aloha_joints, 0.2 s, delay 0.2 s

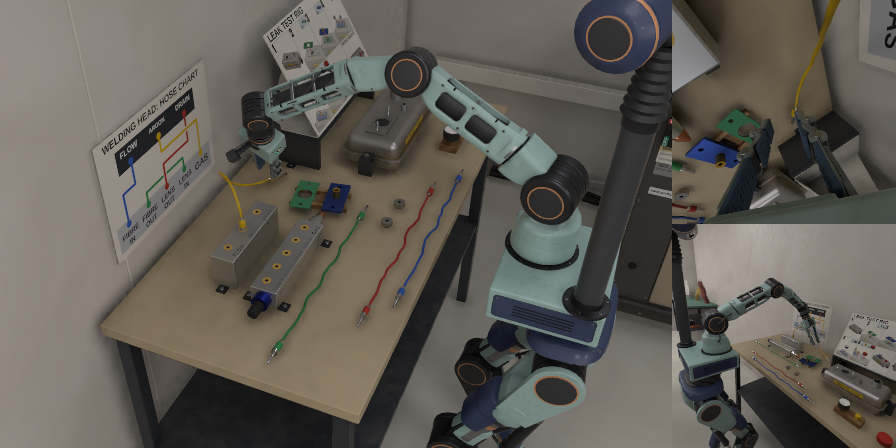R joints 9 57 22 64 -55 62 -48, 722 -110 117, 19 -46 -87, 94 -16 29, 36. Torso joints 369. Base. Camera -36 1266 1204, 30 -72 -63, -92 -39 0
[0.164, 0.999, 0.381, 1.111, -0.954, 1.076, -0.831, 0.26, 0.369, 0.000, 0.000, 0.000]

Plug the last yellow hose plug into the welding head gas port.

[0.073, 1.287, 0.334, 0.657, -1.044, 1.267, -1.304, 0.26, 0.369, 0.000, 0.000, 0.000]
